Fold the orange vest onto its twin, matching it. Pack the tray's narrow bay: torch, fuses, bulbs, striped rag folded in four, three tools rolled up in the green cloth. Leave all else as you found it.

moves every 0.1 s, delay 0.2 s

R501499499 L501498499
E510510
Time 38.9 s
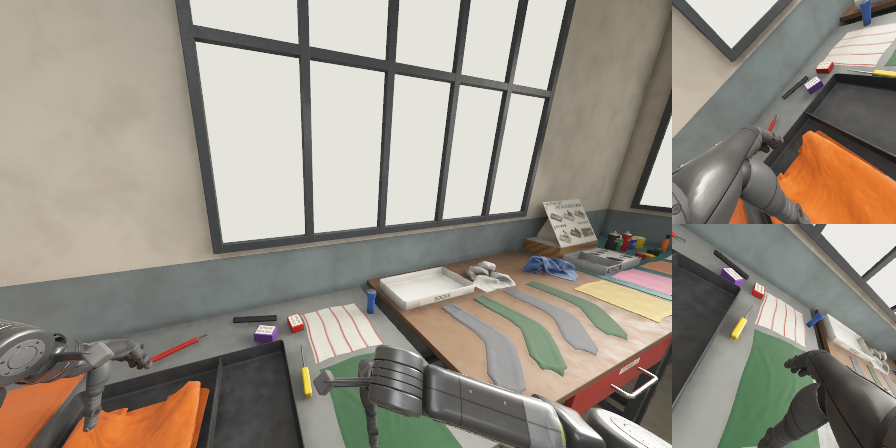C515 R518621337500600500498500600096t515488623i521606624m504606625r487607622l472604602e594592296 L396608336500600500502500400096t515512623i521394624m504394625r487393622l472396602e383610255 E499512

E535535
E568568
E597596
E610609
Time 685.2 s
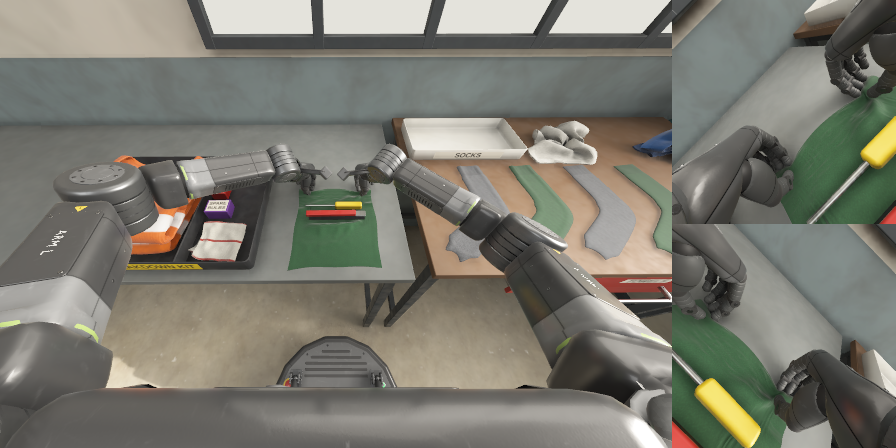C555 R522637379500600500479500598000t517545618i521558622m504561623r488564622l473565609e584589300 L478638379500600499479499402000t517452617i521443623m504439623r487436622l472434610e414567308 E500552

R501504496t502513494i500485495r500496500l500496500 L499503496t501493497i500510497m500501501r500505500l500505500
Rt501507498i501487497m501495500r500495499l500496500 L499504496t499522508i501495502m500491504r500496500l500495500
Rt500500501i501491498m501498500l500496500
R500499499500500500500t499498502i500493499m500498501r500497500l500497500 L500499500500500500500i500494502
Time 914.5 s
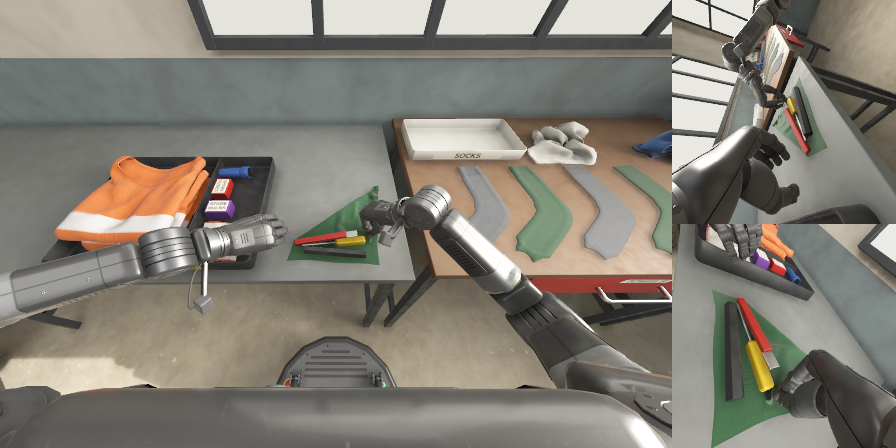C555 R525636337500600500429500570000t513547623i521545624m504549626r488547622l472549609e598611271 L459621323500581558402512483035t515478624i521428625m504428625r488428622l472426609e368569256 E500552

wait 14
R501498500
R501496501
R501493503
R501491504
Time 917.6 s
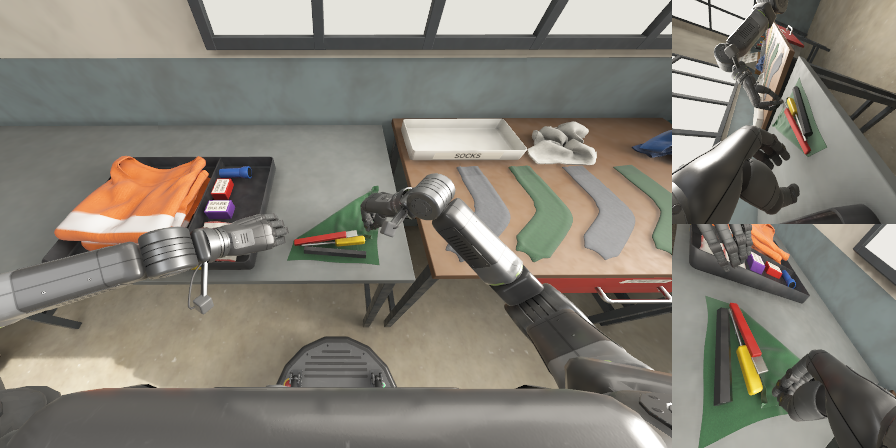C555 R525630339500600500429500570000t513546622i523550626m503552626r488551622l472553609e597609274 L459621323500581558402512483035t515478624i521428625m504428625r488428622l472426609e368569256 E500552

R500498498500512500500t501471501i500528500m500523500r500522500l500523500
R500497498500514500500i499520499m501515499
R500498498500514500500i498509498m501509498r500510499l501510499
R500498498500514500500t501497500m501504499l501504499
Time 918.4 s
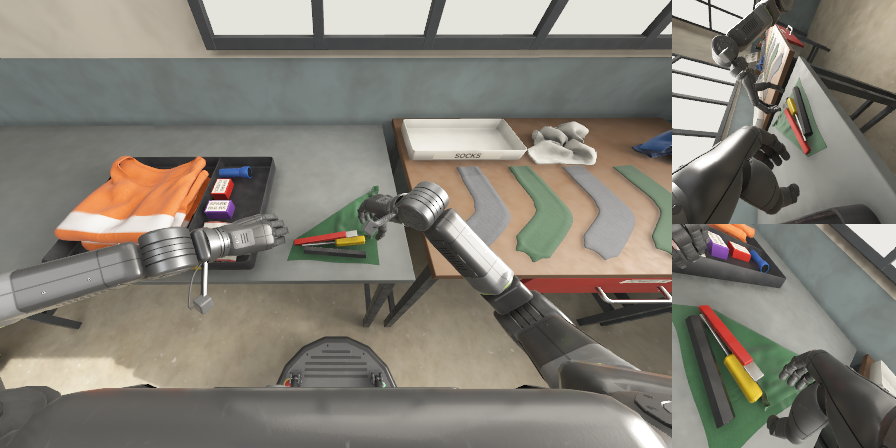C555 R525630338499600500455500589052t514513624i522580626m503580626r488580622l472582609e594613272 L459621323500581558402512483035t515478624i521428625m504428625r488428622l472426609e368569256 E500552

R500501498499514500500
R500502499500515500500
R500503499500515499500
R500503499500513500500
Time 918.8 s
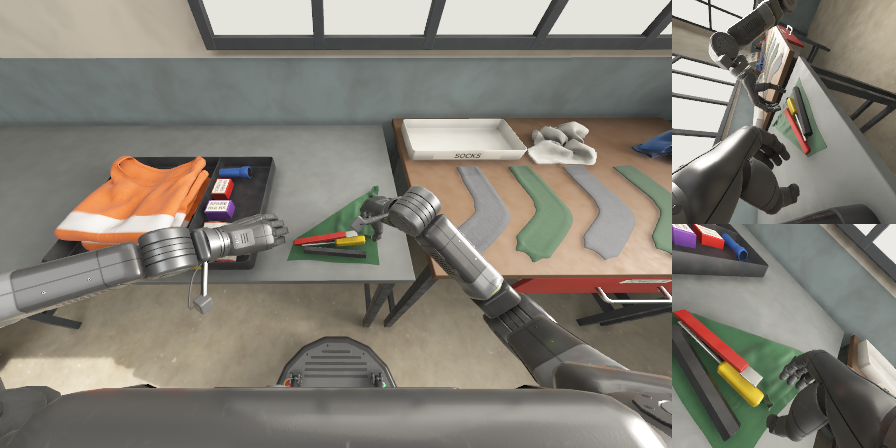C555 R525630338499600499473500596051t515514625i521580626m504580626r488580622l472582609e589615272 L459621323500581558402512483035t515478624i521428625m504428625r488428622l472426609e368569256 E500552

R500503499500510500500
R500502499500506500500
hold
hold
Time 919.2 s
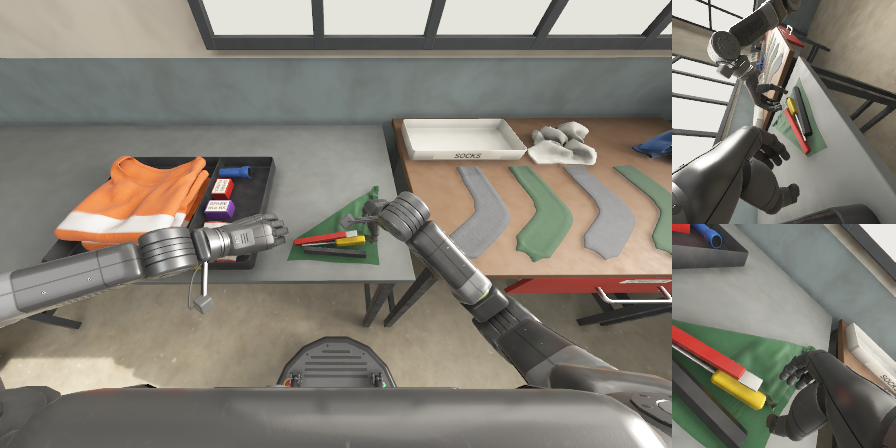C555 R524631337499600500489500599051t515514625i521580626m504580626r488580622l472582609e585618271 L459621323500581558402512483035t515478624i521428625m504428625r488428622l472426609e368569256 E500552

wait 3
R501501500
R501502500
R501504499
R501504500
R501504500
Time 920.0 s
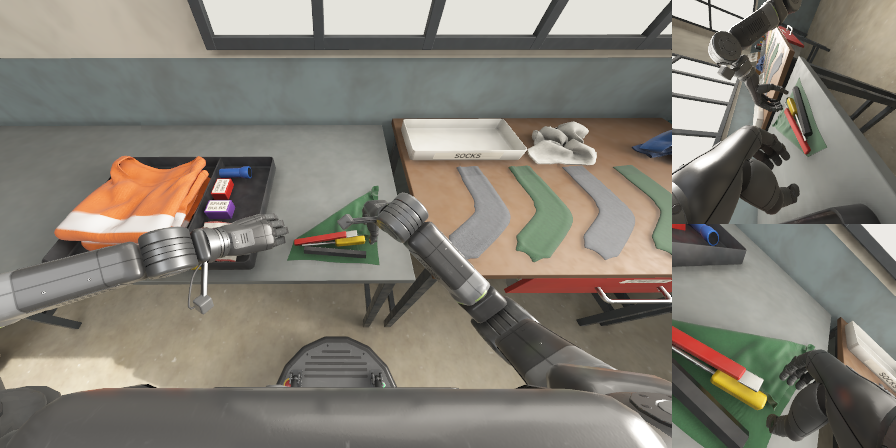C555 R524632337499600500490500600051t515514625i521580626m504580626r488580622l472582609e584618271 L459621323500581558402512483035t515478624i521428625m504428625r488428622l472426609e368569256 E500552

R501504500
R501504500500501499500
R501504500
R501504500
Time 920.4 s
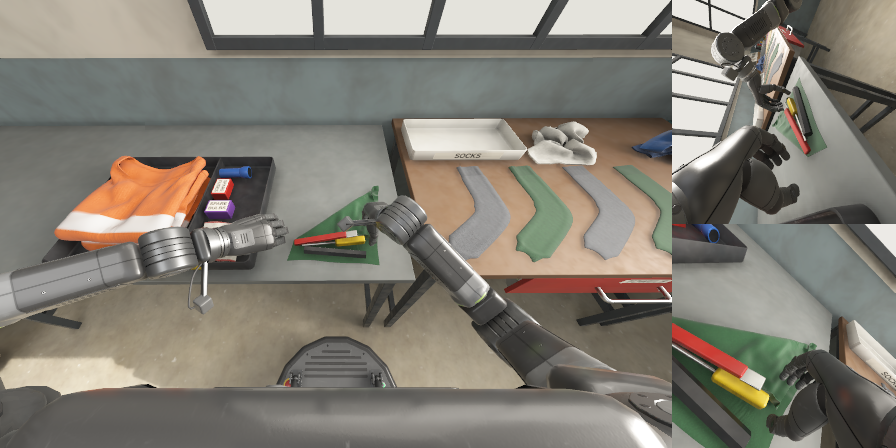C555 R524634337499600500490500600051t515514625i521580626m504580626r488580622l472582609e585619270 L459621323500581558402512483035t515478624i521428625m504428625r488428622l472426609e368569256 E500552

R501504499
R501504500
R501504500
R501503500
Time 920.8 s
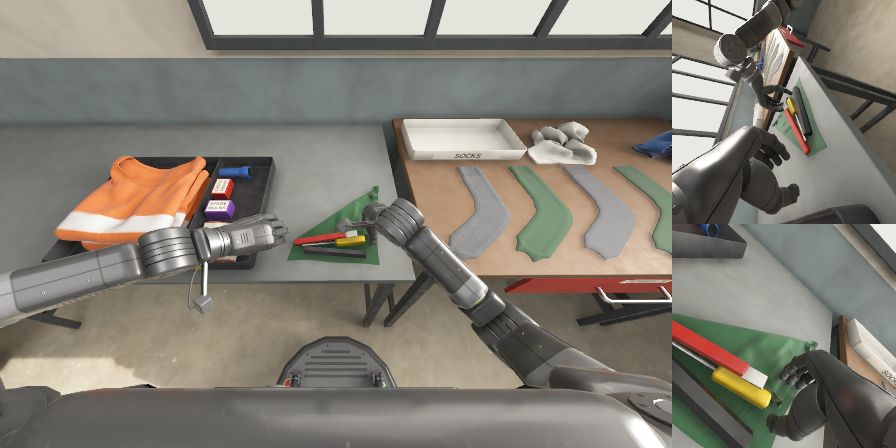C555 R525636337500600500491500600051t515514625i521580626m504580626r488580622l472582609e584619269 L459621323500581558402512483035t515478624i521428625m504428625r488428622l472426609e368569256 E500552

hold
R501499500
hold
hold
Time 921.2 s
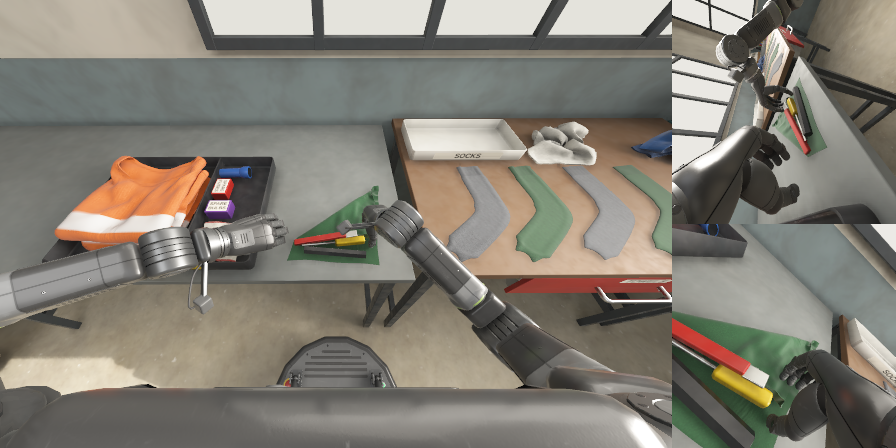C555 R525637337500600500491500600050t515514625i521580626m504579625r488580622l472582609e585619269 L459621323500581558402512483035t515478624i521428625m504428625r488428622l472426609e368569256 E500552

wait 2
Rm499500500
Rt500506500i500494500m500494500r500494500l500495500
R500500501t500511500i500488500m500489500r500489500l500489500
R500500502t500512500i500487500m500488500r500488500l500488500
R500500503t500505499i500496499m500498499r500493500l500493500
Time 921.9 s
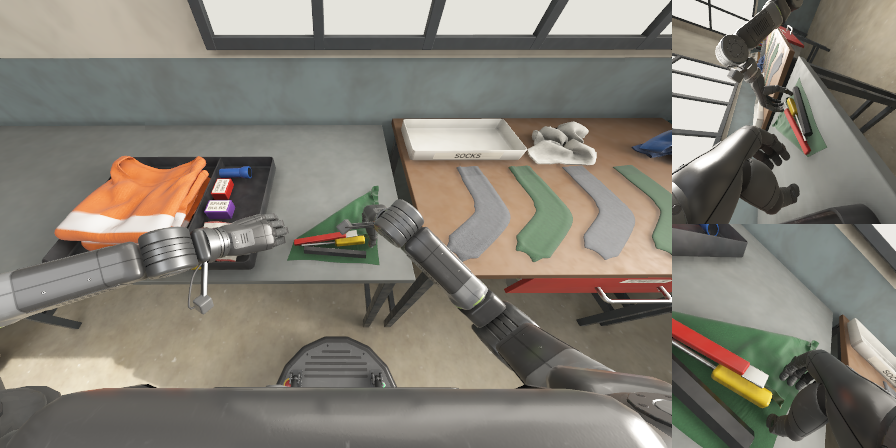C555 R525636337500600500491500600044t515517625i521576626m504576625r488576622l472578609e584619269 L459621323500581558402512483035t515478624i521428625m504428625r488428622l472426609e368569256 E500552

R500500503t502520494i500488497m500494498r500493500l500493500
R500499503t504535485i499480493m500490496r500494500l500494500
R500499504t505541479i499476491m501487496
R500499504t503525486m501491497r500497500l500497500
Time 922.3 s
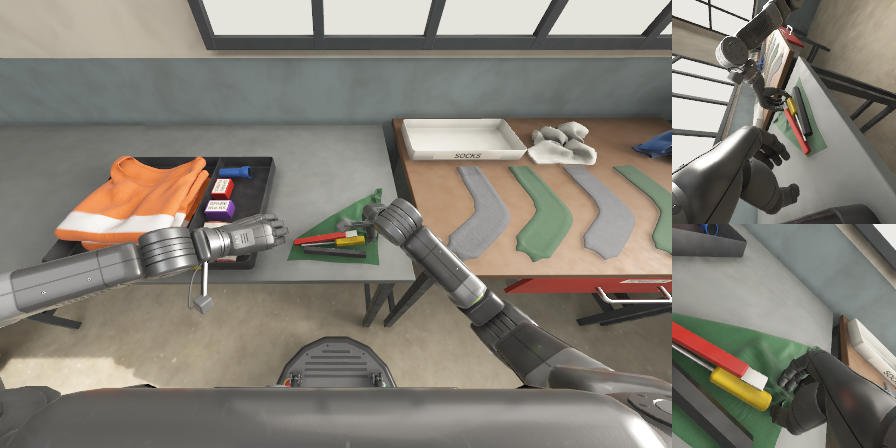C555 R524637338500600500491500600013t516536622i521562624m504566624r488565622l472567609e584619270 L459621323500581558402512483035t515478624i521428625m504428625r488428622l472426609e368569256 E500552

R500499503t503517492i499486495m500495499r500497500l500497500
R500499503t503510496i499487496m500497500r500496500l500496500
R500499503t502504500i499490498m500498501
R500500503t502498502i499493498m500499501r500497500l501497500
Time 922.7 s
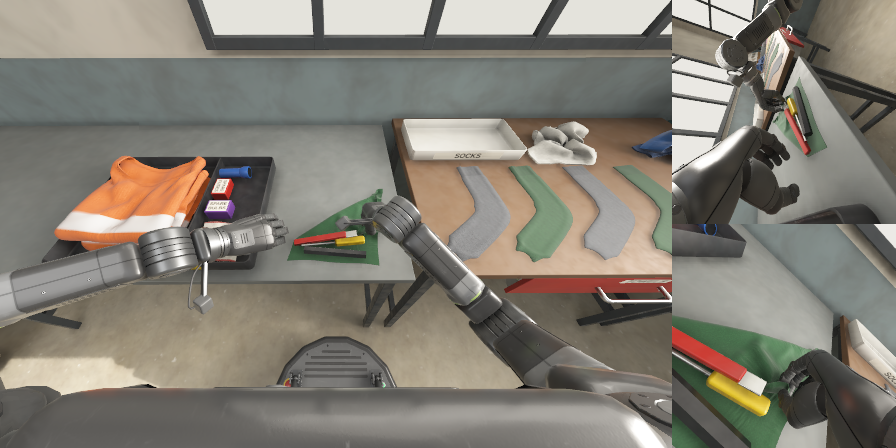C555 R524636340500600499491501600000t515549617i521559624m504559622r488560622l472562609e583619271 L459621323500581558402512483035t515478624i521428625m504428625r488428622l472426609e368569256 E500552

R500500503t501496503i499494499m500499501r500497500l501497500
Rt501494503i500495499r500497500l500497500
Rt501494503i500497500m500500501
Rt501496502r500498500l500498500
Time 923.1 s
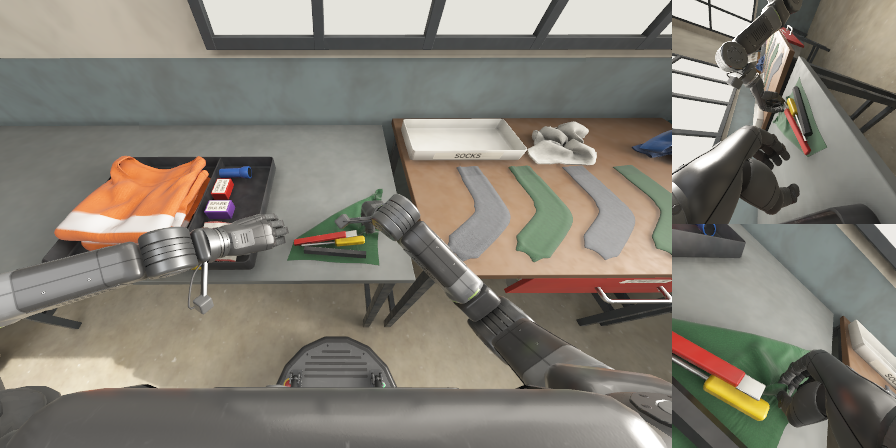C555 R524636341500600500491500600000t514546620i521559625m504558624r488556622l473558609e583619271 L459621323500581558402512483035t515478624i521428625m504428625r488428622l472426609e368569256 E500552

Rt500497501
Rt500498501m500499500r500498500
Rt500498501l500499500
hold
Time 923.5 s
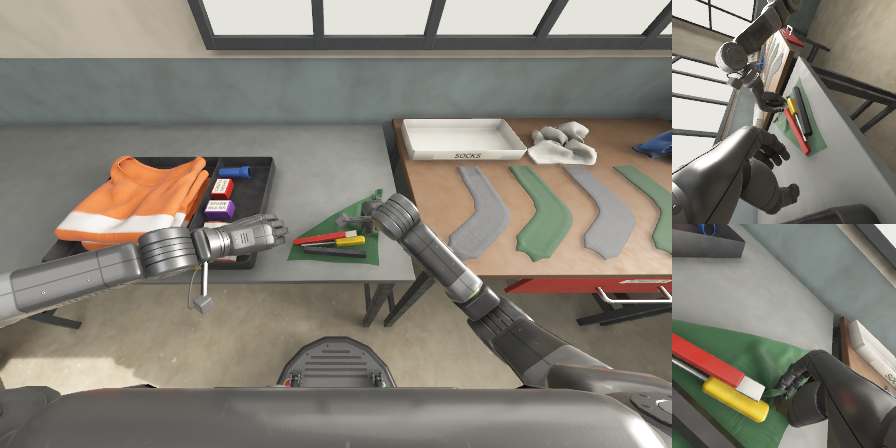C555 R524636341500600500491500600003t515539623i521556625m504558625r488553622l472555609e583619271 L459621323500581558402512483035t515478624i521428625m504428625r488428622l472426609e368569256 E500552

Rl500499500
Rt501506498i500497499m500498499
Rt502520492i499489496m500494498
Rt505533482i499482492m500491496
Rt506538476i499478489m500490495r500499500
Ri498477488m501491495l500499500
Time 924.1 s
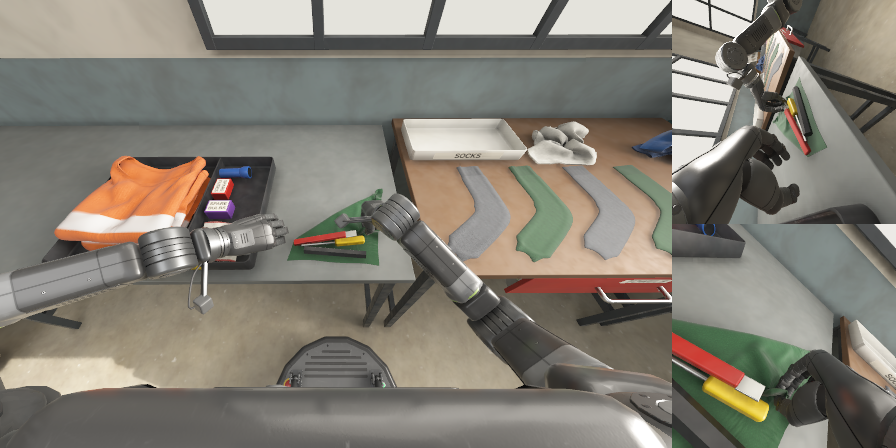C555 R524637341500600500491500600000t515541623i521555625m504556624r488552622l472554609e583619271 L459621323500581558402512483035t515478624i521428625m504428625r488428622l472426609e368569256 E500552

Rt507534478i498476488r500499500
Rr500499500l500499500
Rm500490495l500499500
Rm500489495r500499500
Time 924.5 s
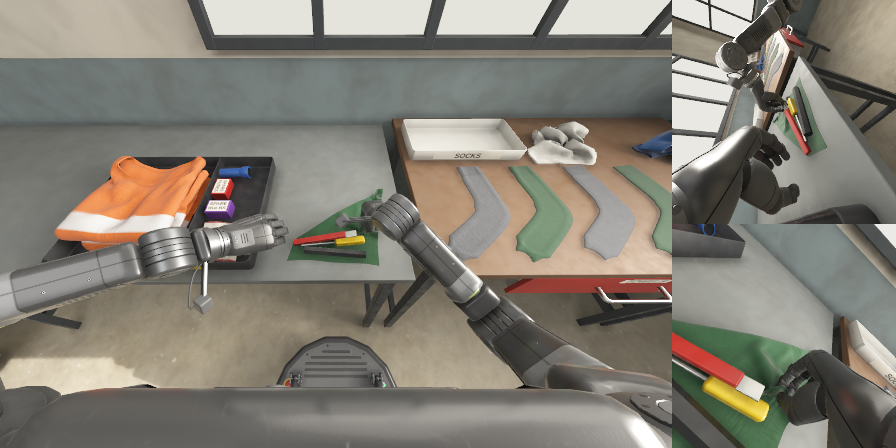C555 R524637341500600500491500600000t514546621i522555625m505554624r488551622l472553609e583619271 L459621323500581558402512483035t515478624i521428625m504428625r488428622l472426609e368569256 E500552

Rt507534478
Ri498475488
Rl500499500
Rr500499500
hold
Ri498475487
Rm501489495
hold
R501498500
R501496501501500500500t507535478
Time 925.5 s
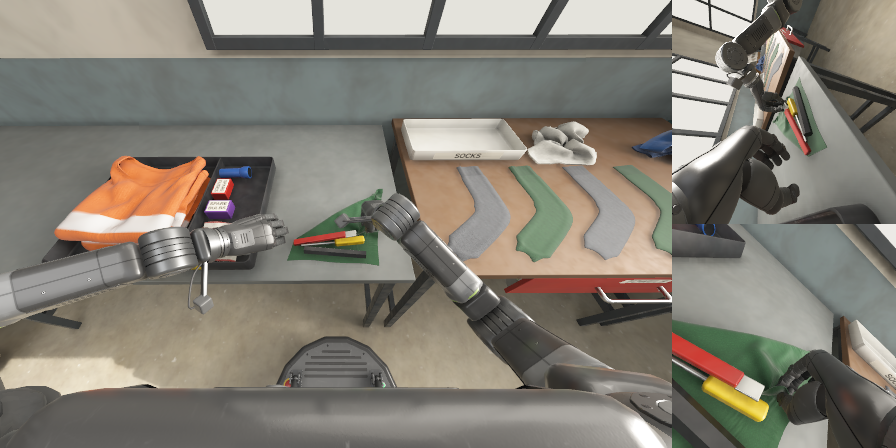C555 R524636341500600500491500600000t514546621i521555625m505554624r488549622l472551609e583619271 L459621323500581558402512483035t515478624i521428625m504428625r488428622l472426609e368569256 E500552

R500493503
R500491504
R500490505500499501500
R500490505
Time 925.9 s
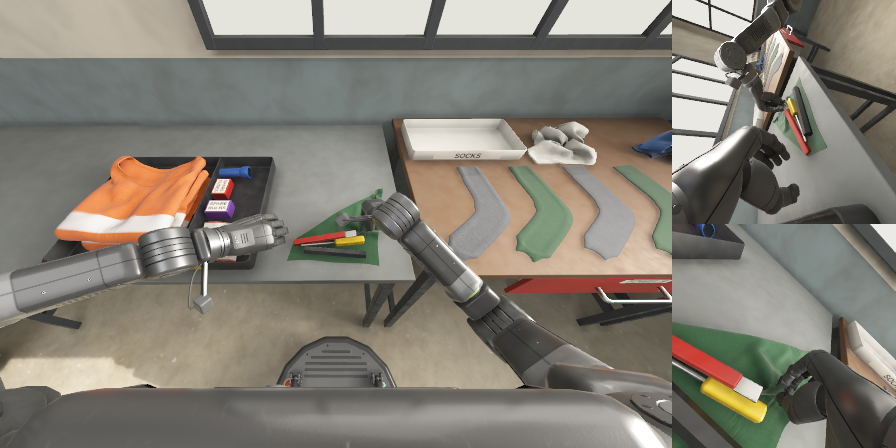C555 R523635342500600500491500600000t514546621i522555625m505555624r488549622l472551609e582618272 L459621323500581558402512483035t515478624i521428625m504428625r488428622l472426609e368569256 E500552

R500490505500499500500
R500490505500498500500
R499490506
R499491506500497500500
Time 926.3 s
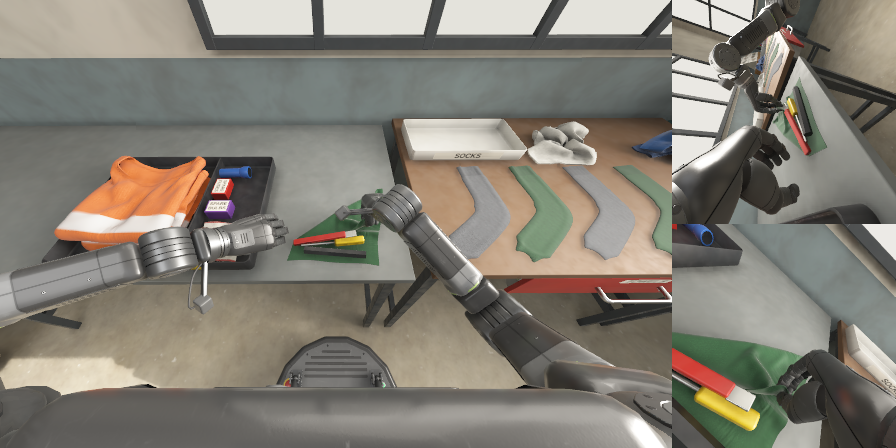C555 R523631344500600500490500599000t514546621i522555625m505555624r488549622l472551609e582617275 L459621323500581558402512483035t515478624i521428625m504428625r488428622l472426609e368569256 E500552

R499492505500497500500
R500494504
R500496503500499500500
hold
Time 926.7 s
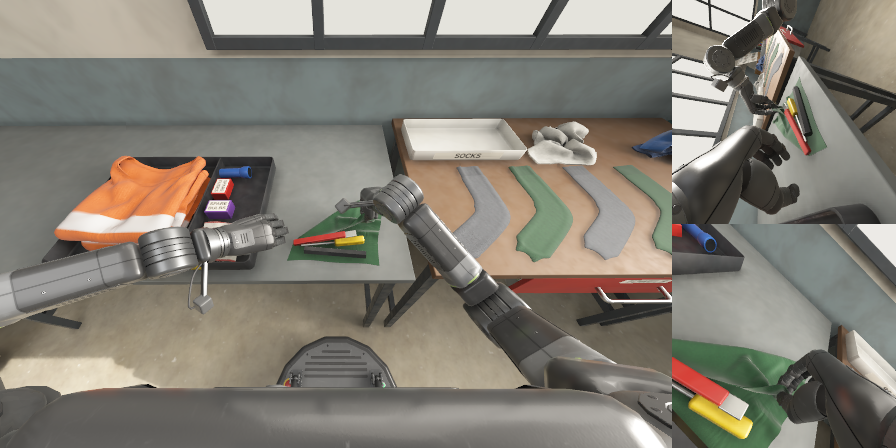C555 R522628346500600500486500599000t514546621i522555625m505555624r488549622l472551609e581615278 L459621323500581558402512483035t515478624i521428625m504428625r488428622l472426609e368569256 E500552

hold
hold
hold
R499497499501499500500
R497493500500497500500
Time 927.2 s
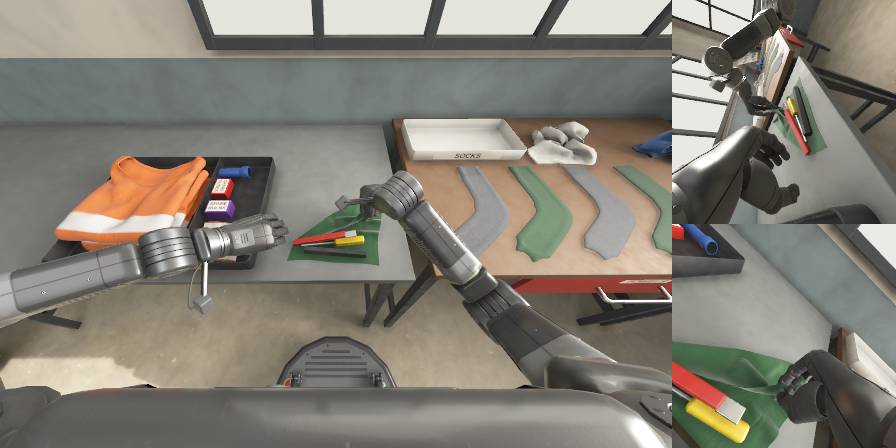C555 R522627347500600500486500599000t514546621i522555625m505555624r488549622l472551609e581615278 L459621323500581558402512483035t515478624i521428625m504428625r488428622l472426609e368569256 E500552

R494489501500495501500
R492486502500494501500
R489483503500492500500
R486480504500490500500
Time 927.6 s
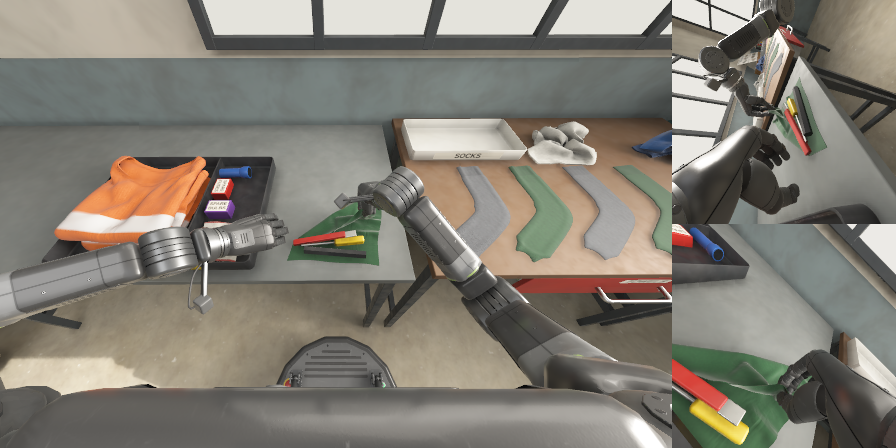C555 R520625347500600500481500598000t514546621i522555625m505555624r488549622l472551609e580614280 L459621323500581558402512483035t515478624i521428625m504428625r488428622l472426609e368569256 E500552

R484480506500488500500
R484481508500488500500
R484482510501487501500
R484483511502487502500
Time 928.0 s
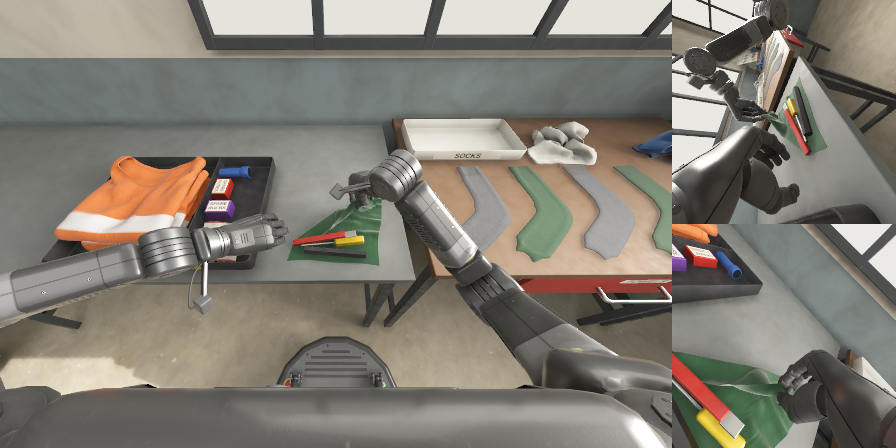C555 R514616350500600500465500594000t514546621i522555625m505555624r488549622l472551609e576609287 L459621323500581558402512483035t515478624i521428625m504428625r488428622l472426609e368569256 E500552

R485485513503487502500
R486486516504487502500
R486489517504487503500
R485492518504487503500
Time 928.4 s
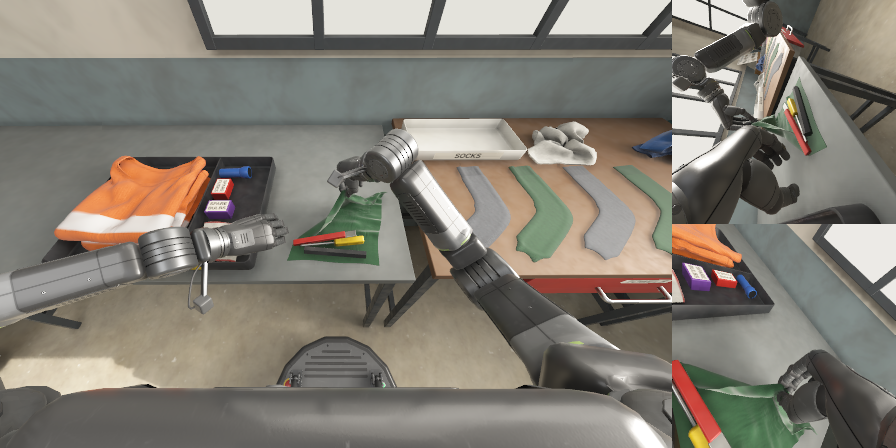C555 R507611355498600504449496586000t514546621i522555625m505555624r488549622l472551609e574605293 L459621323500581558402512483035t515478624i521428625m504428625r488428622l472426609e368569256 E500552

R485496518504487503500
R485499518505488504500t508534477
R485502518505489504500m499488494e499491508
R485504519504489504500e502487509
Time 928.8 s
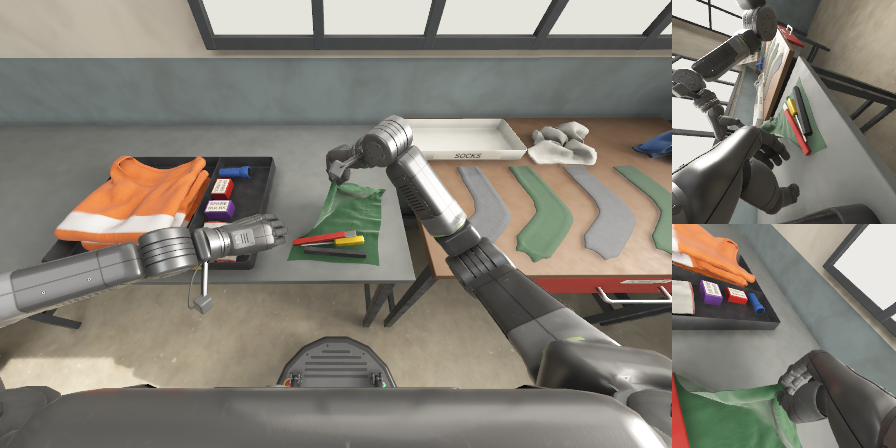C555 R501609362494600507436490576000t513546621i522555625m505555624r488549622l472551609e571602295 L459621323500581558402512483035t515478624i521428625m504428625r488428622l472426609e368569256 E500552

R486506519504490504500e499489508
R487508518504490505500i498474487l500499500
R487510517504490505500
R487511517504491505500
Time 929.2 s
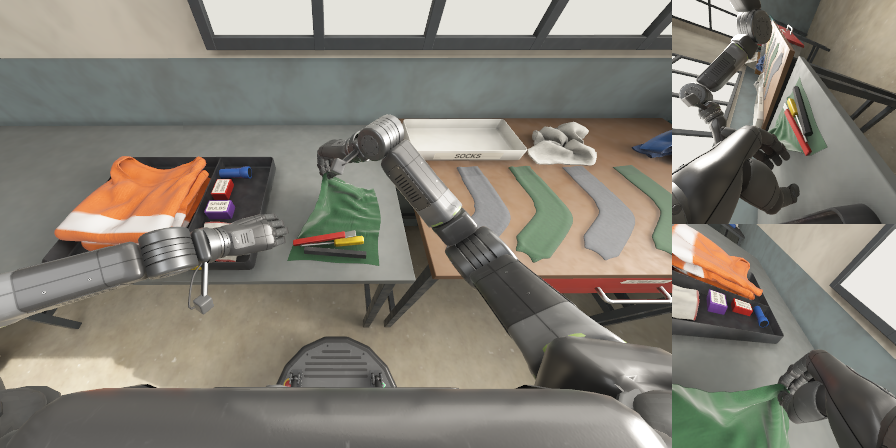C555 R494612371486598512425482564000t513547621i521555625m502554624r488549622l472551609e570598299 L459621323500581558402512483035t515478624i521428625m504428625r488428622l472426609e369569256 E500552

R487513516504492505500t509534478i498474487r500499500
R489515515504492505500
R490517514503493505500
R491518513503494504500
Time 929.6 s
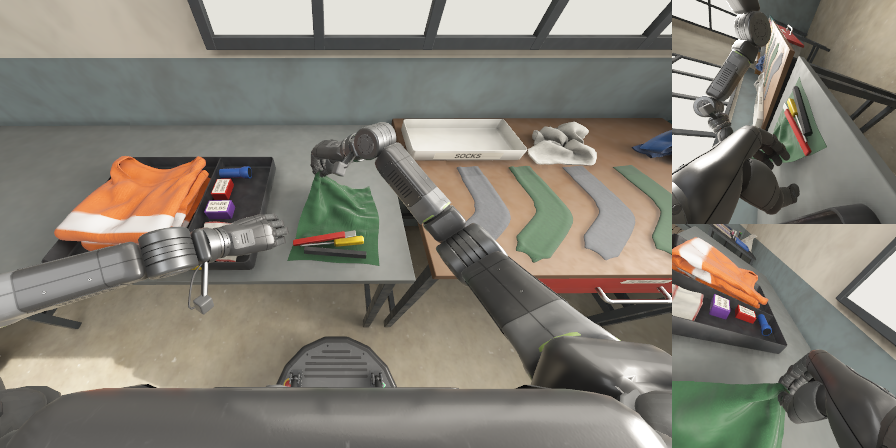C555 R489616377479597514420475555000t513547621i521555626m502554624r488549622l472551609e566597300 L459621323500581558402512483035t515478624i521428625m504428625r488428622l472426609e369569256 E500552

R490520511503495504500
R491520510503496504500
R492518508502497503500
R494515506501498502500
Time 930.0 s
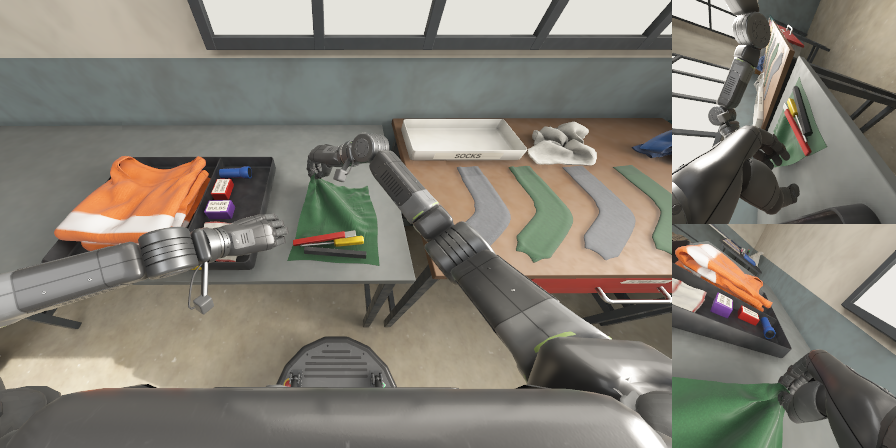C555 R484624382473595515417469547000t513547621i522555626m502554624r488548622l472551609e560597301 L459621323500581558402512483035t515478624i521428625m504428625r488428622l472426609e369569256 E500552

R496511503501498501500
R498508502501499501500
R499504501
hold
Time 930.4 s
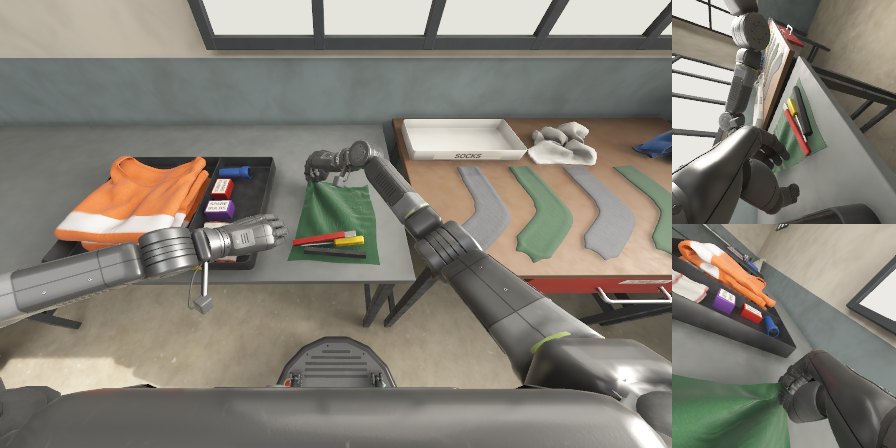C555 R482630385470594516417466544000t513547621i522555626m502554624r488548622l472551609e555597301 L459621323500581558402512483035t515478624i521428625m504428625r488428622l472426609e369569256 E500552

hold
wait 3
R501498498
hold
hold
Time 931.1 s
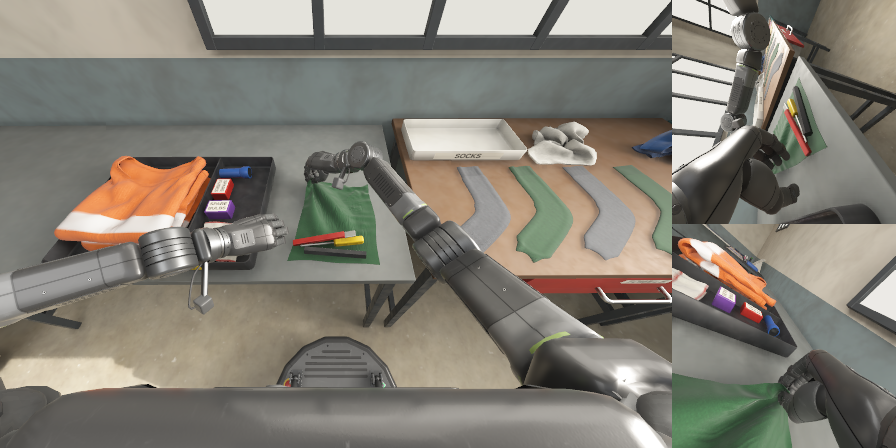C555 R481631385470594516417465544000t513547621i522555626m502554624r488548622l472551609e554597301 L459621323500581558402512483035t515478624i521428625m504428625r488428622l472426609e369569256 E500552

hold
R499499499500499500500
R497499499500498500500
R494500499500497500500
R493502499500496500500
